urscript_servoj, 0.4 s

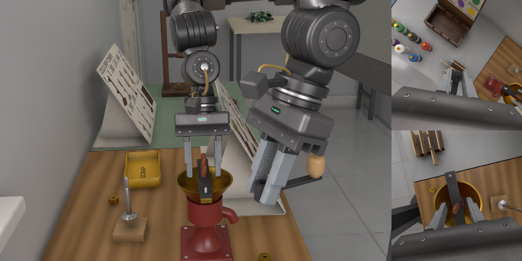R joints 89 18 -103 108 -58 -9 -81, 476 -26 185, 7 33 -94, 98 -20 0, 47. L joints 124 40 -124 133 -68 -9 9, 478 297 316, 35 6 -94, 19 -98 0, 23. Torso joints 774. Base. Camera 683 793 618, -21 -90 -38, -97 24 -3
servoj([1.5546, 0.3166, -1.8012, 1.8873, -1.0066, -0.1496, -1.4168]) # right
rq_move(147) # right
servoj([2.1686, 0.7065, -2.1642, 2.3275, -1.1919, -0.1526, 0.1525]) # left
rq_move(201) # left
set_torso([0.774])
set_base([0.000, 0.000, 0.0000])

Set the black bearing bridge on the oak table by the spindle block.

servoj([1.5463, 0.3134, -1.8049, 1.8816, -1.0027, -0.1566, -1.4219]) # right
rq_move(235) # right
servoj([2.1693, 0.7070, -2.1639, 2.3276, -1.1919, -0.1510, 0.1522]) # left
rq_move(255) # left
set_base([0.000, 0.000, 0.0003])
